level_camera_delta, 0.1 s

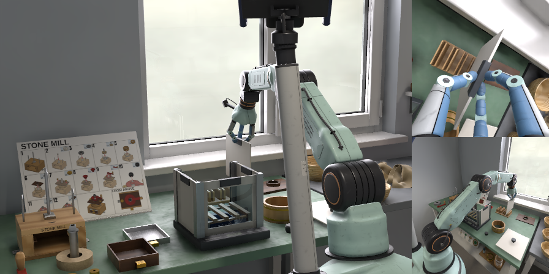R 116 443 2103, -16 90 39, 91 -1 40, 14, tips 0 -15 146, 13 8 146, -12 8 146. Base. Camera 665, 0 20 98, 100 2 0

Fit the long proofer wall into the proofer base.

R497491494500494500486t500512494i496493497m505492496 B500500500
